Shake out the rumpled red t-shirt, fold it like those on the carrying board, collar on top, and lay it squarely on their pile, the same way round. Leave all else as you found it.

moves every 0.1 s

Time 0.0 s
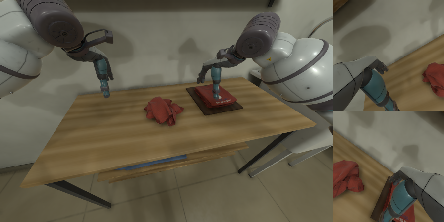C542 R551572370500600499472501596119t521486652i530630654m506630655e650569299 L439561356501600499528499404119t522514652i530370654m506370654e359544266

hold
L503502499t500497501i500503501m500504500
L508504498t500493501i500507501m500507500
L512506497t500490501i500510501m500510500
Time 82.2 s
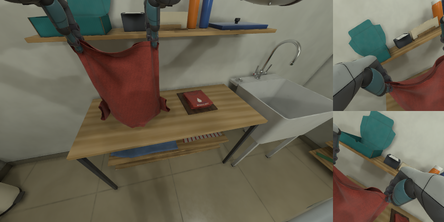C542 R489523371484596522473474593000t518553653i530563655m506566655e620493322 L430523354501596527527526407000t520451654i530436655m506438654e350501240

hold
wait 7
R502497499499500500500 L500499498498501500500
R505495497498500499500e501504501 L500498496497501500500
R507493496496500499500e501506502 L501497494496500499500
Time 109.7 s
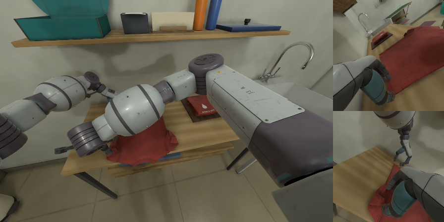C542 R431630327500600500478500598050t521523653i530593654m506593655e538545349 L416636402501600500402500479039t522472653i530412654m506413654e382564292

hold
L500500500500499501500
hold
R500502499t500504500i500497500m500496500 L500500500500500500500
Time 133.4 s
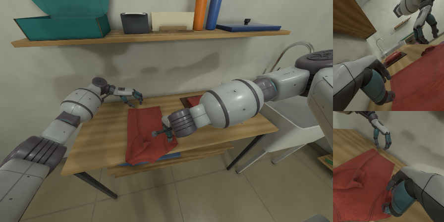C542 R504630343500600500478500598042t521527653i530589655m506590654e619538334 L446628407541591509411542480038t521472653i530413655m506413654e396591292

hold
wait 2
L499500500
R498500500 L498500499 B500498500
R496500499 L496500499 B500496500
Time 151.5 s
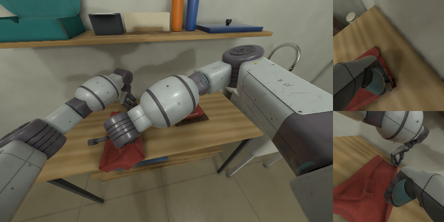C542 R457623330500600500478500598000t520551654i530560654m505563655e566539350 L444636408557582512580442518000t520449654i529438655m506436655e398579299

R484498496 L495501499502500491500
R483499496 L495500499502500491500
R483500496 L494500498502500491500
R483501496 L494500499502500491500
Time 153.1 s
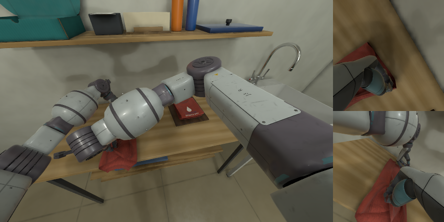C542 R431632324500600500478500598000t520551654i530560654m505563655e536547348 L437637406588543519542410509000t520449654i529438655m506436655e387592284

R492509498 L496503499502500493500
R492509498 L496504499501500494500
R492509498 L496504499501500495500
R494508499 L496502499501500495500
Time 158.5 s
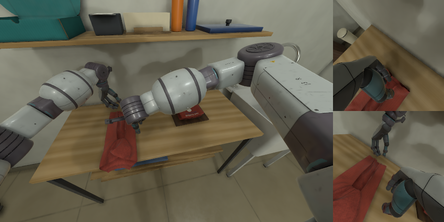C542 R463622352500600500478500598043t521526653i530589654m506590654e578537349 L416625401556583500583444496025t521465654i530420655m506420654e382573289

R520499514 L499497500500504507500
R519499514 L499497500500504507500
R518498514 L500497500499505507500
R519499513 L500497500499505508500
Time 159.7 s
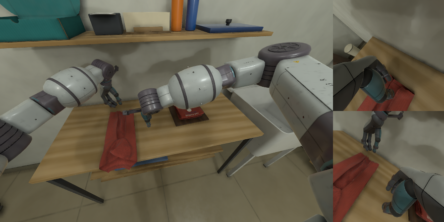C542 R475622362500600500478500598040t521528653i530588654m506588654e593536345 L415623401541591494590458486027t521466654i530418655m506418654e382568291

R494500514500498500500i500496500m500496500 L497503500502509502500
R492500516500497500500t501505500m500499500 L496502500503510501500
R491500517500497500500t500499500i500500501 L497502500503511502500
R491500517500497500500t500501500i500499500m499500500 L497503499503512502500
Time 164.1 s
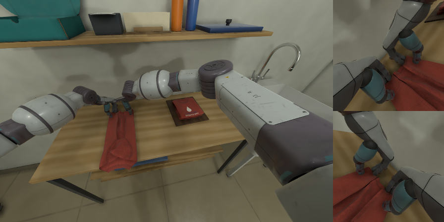C542 R431644407503600495443506582032t521532653i530584654m506584655e548551350 L402644399499600495483495402031t521468654i530416655m506416654e363575268

hold
L500501500
hold
R500501500 Lt500501499
hold
R500501500i500500501
hold
Lt501500500
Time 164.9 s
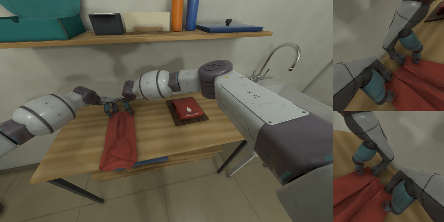C542 R431644407503600496443505582032t521532653i530584655m506584655e548551350 L401644399499600495483495402032t521469653i530416655m506416654e363575268

R500502500 Lt501501500i500501500
Lt501497500i500503500m500501500
Lt500493499i500505499m500502499
Rt500504500i500495500m500496500 Lt501486498i500509498m500505499
R501502499t500506500i500493500m500494500 L499501498t502478494i500514496m500508498
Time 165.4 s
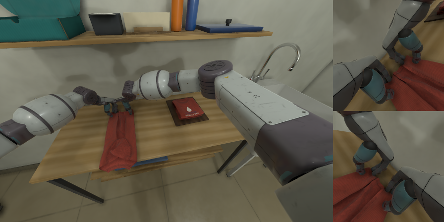C542 R431644407503600496443505582030t522532653i530583655m506584655e548551350 L401644399499600495483495402022t522462652i530421654m506418654e363575268

R502502498i500493500 L499500497t502478493i500515496m500509498
R503502497t500505500i500493500m500494500 L499500497t501483494i500512496m500508498
R503502498t500505500i500493500m500494500 L499500498t501488496i500510497m500506499
R502502498t500505500i500492500m500494500 L498500498t501488496m500505499e498496499
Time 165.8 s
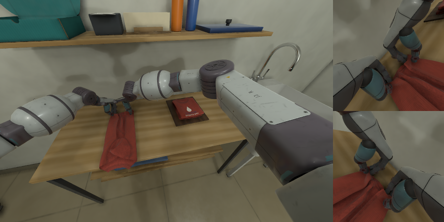C542 R432644406503600496443505582015t522539654i530574655m506576655e549551350 L401644397499600495483495402000t523449649i530429652m506427652e363575267

R502502498t499505499i500492499m500494499 L498500498t501487495i499512496m500505499
R502502497t499506499i500492499m500494499 L499500498t501486495i499513496m500505499
R502502497i500492499m500495500 L500502497t501485495i499514496m500505499
R502501498t500504500m500495500 L499501497i500515495
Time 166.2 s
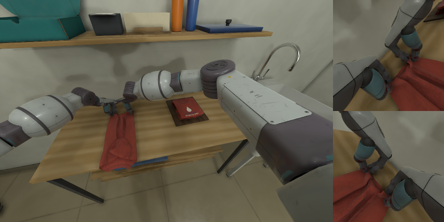C542 R433644405503600496443505582004t521543653i530566655m506569654e550551350 L401644396499600495483495402000t523449650i530429653m506430652e362574266

R502501498t500505500i500494499m500495500 L499501497t501483494m500505499
R502501498t500501500i500497499m500494500 L499501497t501482493i499516494m501505498
R502502498m500494499 L499501498i499517494m501505498
Rt500510497i499493497m500498498 Lt501482493m500505498
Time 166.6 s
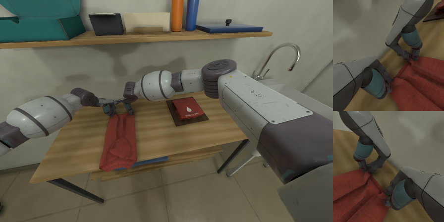C542 R434644404503600495443505582002t521541654i530563655m506564655e551550350 L400644395499600495483495402000t523448650i530429654m506432652e361574265

Rt502522493i499487495m501496496
Rt503532489i499482492m501493496 Lt501481492i498518493m500505498
R500501501t504534487i498480491m501492496 Lm501505498
Lt501480492m501505498
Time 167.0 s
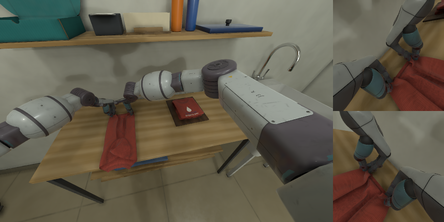C542 R434645404503600495443506582000t520543654i527562654m506561653e551550350 L400644395499600495483495402000t523448651i530430654m506433652e361574265

hold
Lm500505498
Li500519493m500506498
hold
Lt502479491i499519492
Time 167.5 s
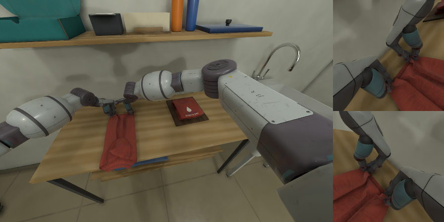C542 R434644404503600495443506582000t521544654i532561655m506562653e551550350 L400644395499600495483495402000t523449651i531430655m506434653e361574265

Li498519492m501506497
R500500500501500500500 L500500500
R501497498502500501500 L500498498502500500500
R501494496503500501500 L501495496504500501500
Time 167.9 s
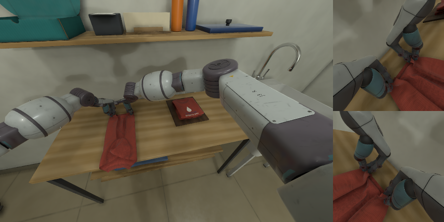C542 R434644403502600497443504582000t521544654i532561655m506562653e552550350 L400643394499600497483497401000t523449651i532431655m506434653e360574264

R502492494505500501500 L501492494505500501500
R501490493506500501500 L501489494505500501500
R502489493506500501500t504531488 L501489493506500501500
R502489493506500501500e507491501 L502489493506500501500
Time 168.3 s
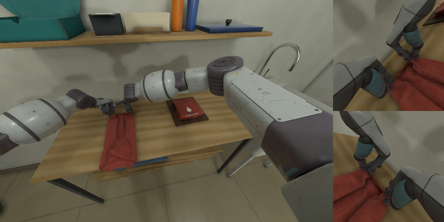C542 R435639401501600506443495582000t521545654i533562655m506562653e556548350 L401639392497600506483505402000t523449651i532431655m506434653e357574259

R502489492506500501500 L502489492506500501500
R502488492506500502500 L501490492506500501500
R502489493506500502500 L501490493506500501500e493496488
R502491494505500501500 L501491494505500501500
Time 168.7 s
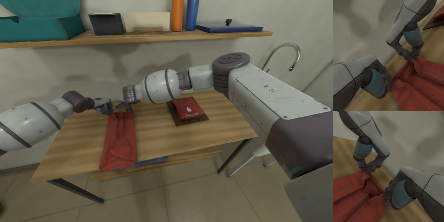C542 R435635398498599515444487582000t521545654i533562655m506562653e560545351 L401635389495599513484512402000t523449651i532431655m506434653e353573253

R501492495504500501500 L501491495505500501500
R501495496503500500500i496480491 L501495496503500501500
R500498497502500500500 L500497498502500500500
R500499499
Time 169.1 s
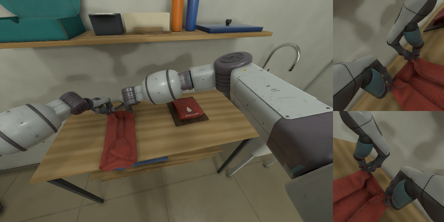C542 R436632397498598520444482581000t520545654i530562655m506562653e561544351 L401632388494598519483518403000t523449651i532431655m506434653e352573250

hold
hold
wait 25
R500496497 L501496497
R501491494501500500500 L502492494
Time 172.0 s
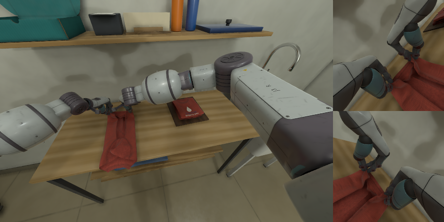C542 R436632396498598519444483581000t520545654i529562655m506562653e561544350 L402631387494598519483518403000t523449651i532431655m506434653e352573249

R502488492 L502488492501500501500
R503487491501500500500 L502487490
R503487490501500500500 L502487490501500500500
R503486489501500500500 L502487489502500500500
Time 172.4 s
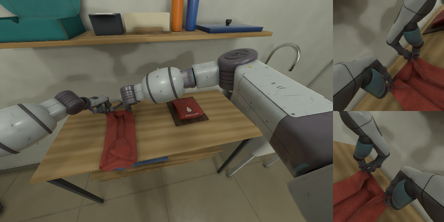C542 R437626393497598521444481580000t520545654i529562655m506562653e564541351 L403626384493598520483519403000t523449651i532431655m506434653e350572246

R503486488501500500500 L502487488
R503486487502500500500 L503486487501500500500
R504487487 L504485487502500500500
R504487486501500500500 L503486486
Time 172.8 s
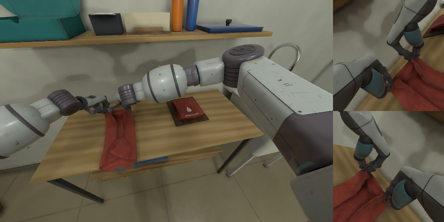C542 R438621388497597523444479580000t520545654i529562655m506562653e567538350 L404621379493597523483521404000t523449651i532431655m506434653e347570241

R504487485502500501500 L503487484501500500500e493492487
R504487483 L505488483502501500500e493492486
R504488482502500500500 L504488483502500501500
R504488482503500500500e501490499 L504487483502500501500
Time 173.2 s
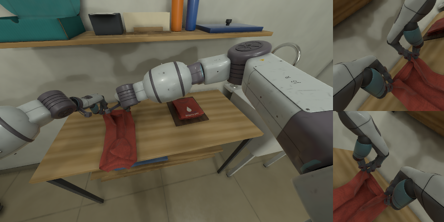C542 R440614380496596526444476579000t520545654i529562655m506562653e569536350 L406614371492596526483524405000t523448651i532431655m506434653e345567235

R504488481503500500500 L504488481503500500500
R505487481503500500500 L505489480503500500500
R506490479503500500500 L505490479503500501500
R505490479503500501500 L505489479503500501500
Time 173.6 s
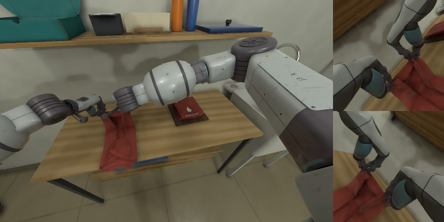C542 R442609372495595531444471578000t520545654i529562655m506562653e571533350 L408609363491595531482529406000t523448651i532431655m506434653e342566228

R505491478503501501500 L505491478503500501500
R505493477503500500500 L506494477503500500500
R505496476503500500500 L505496477503500500500
R506498477503500500500 L505498477503500500500
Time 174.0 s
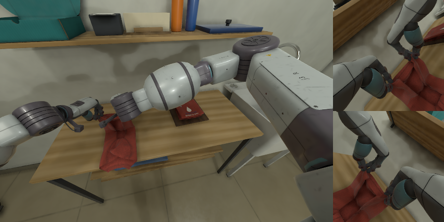C542 R445606362494593536445467577000t520545654i529562655m506562653e572532350 L410606353490593535482533407000t523448651i532431655m506434653e340564219

R506503476 L506503476
R506507475 L506508475e497495483
R506511475e494505501 L506511475e497495483
R506514475 L506513475e498497483
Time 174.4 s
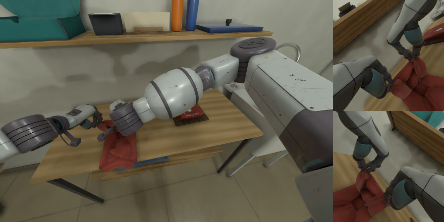C542 R447608351494593537445466576000t520545654i529562655m506562653e570534350 L413608342490592537483535408000t523448651i532431655m506434653e339563211

R506515475 L506515475
R506516476 L505516476
R506515478 L506515477
R505515479 L506515478
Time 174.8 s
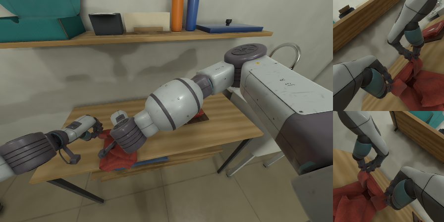C542 R450615341494593537445466576000t519545654i529562655m506562653e568539350 L416614332490592537482535408000t523448651i532431655m506434653e339562203

R504514480 L505515480
R504515481 L504516481
R505516482 L504516482
R504516483e490511500 L504516483
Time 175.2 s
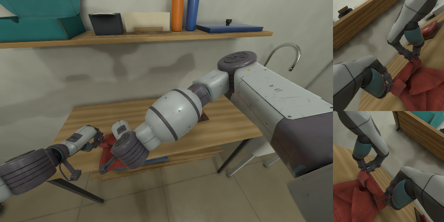C542 R452621332494593537445466576000t519545654i529562655m506562653e564545350 L418621323490593537482535408000t523448651i532431655m506434653e339563198

R504515484e487501501 L504515484
R504515484e480490501 L504515485
R503514486e477484501 L503514486
R503513487e477484500 L503513487
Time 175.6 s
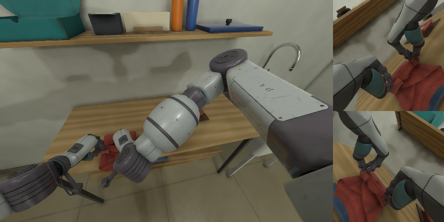C542 R454628325493592538445465576000t519545654i529562655m506562653e557542351 L420627317490593537482535408000t523448651i532431655m506434653e339563194

R503512488e477486499 L503513488
R503512489e478489499 L503512489
R502511490e480491499 L503511490
R502509491e482493498 L502509492
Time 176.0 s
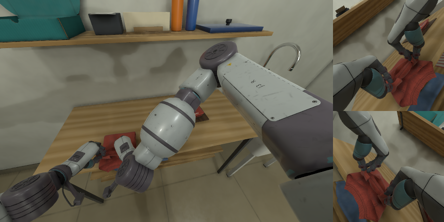C542 R455633320493592538445465576000t519545654i529562655m506562653e547537350 L421632312490593537482535408000t523448651i532431655m506434653e339564191

R501505495e489495499 L501506495
hold
hold
hold
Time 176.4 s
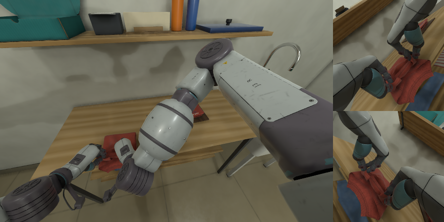C542 R455634319494592538445465576000t519545654i529562655m506562653e545536350 L421634310490593536482534408000t523448651i532431655m506434653e339564191

hold
hold
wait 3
L500500498504500501500
L500501496508500502500
